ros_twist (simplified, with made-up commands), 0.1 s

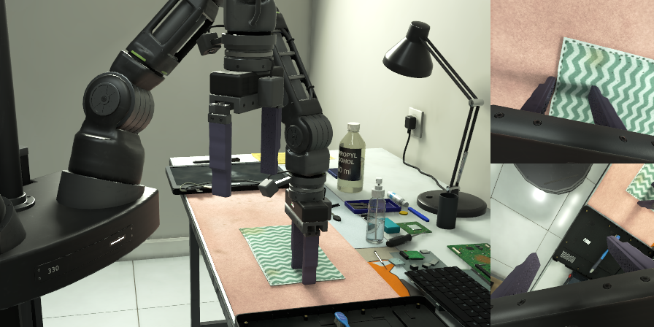R 462 26 277, 0 0 -100, 0 100 0, 110. L 422 293 19, 0 0 -100, -71 71 0, 56. Camera 877 -636 514, -51 81 -27, 84 54 1

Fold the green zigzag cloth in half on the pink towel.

right_twist: {linear: {x: -0.002, y: 0.003, z: 0.001}, angular: {x: 0.00, y: 0.00, z: 0.00}}
right_gripper: {position: 0.110}
left_twist: {linear: {x: -0.020, y: 0.020, z: -0.002}, angular: {x: -0.04, y: -0.05, z: 0.00}}
left_gripper: {position: 0.028}
